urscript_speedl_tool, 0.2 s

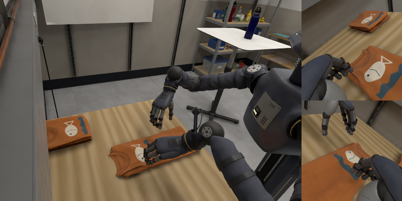R 123 542 652, 13 97 -21, -63 -8 -77, 77, tips 15 1 124, 21 92 125, 4 93 125, -13 93 122, -28 94 107. L 92 541 461, -12 96 24, 99 11 6, 77, tips 15 -1 125, 21 -93 126, 4 -93 125, -13 -93 122, -27 -93 108. Base. Camera 637, 6 55 83, 99 -11 0

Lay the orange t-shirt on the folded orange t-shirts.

speedl(in_tool([-0.062, 0.067, 0.007, -0.13, 0.09, 0.52]), a=5) # right
rq_move(52) # right
set_thumb([0.000, 0.000, 0.000]) # right
set_index([0.000, 0.000, 0.000]) # right
set_middle([0.000, 0.000, 0.000]) # right
set_ring([0.000, 0.000, 0.000]) # right
set_little([0.000, 0.000, 0.000]) # right
speedl(in_tool([0.045, 0.060, 0.018, 0.09, 0.06, -0.53]), a=5) # left
rq_move(51) # left
set_thumb([0.000, 0.000, 0.000]) # left
set_index([0.000, 0.000, 0.000]) # left
set_middle([0.000, 0.000, 0.000]) # left
set_ring([0.000, 0.000, 0.000]) # left
set_little([0.000, 0.000, 0.000]) # left
set_base([0.000, 0.000, 0.00])
